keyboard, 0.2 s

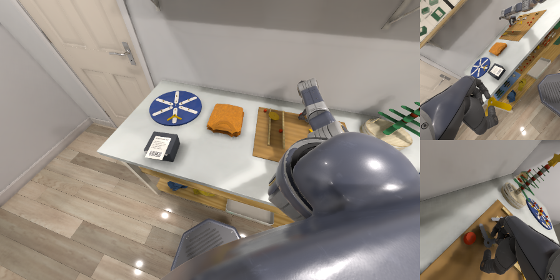R 544 562 557, 1 100 0, 100 -1 -8, 20, tips 17 21 106, 17 69 107, 6 44 74, -10 40 65, -22 39 59. L -424 231 40, 0 100 0, -53 0 -85, 8, tips 18 -30 106, 18 -63 108, 6 -44 66, -10 -41 59, -21 -41 53. Base. Head -28 53. Camera 584, 0 80 60, 100 0 0

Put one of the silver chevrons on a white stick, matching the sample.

R> f4 x2 thumb 0 3 0 index 0 -2 -1 middle -1 0 -1 ring -1 0 -1 little 1 0 -1 L> x8
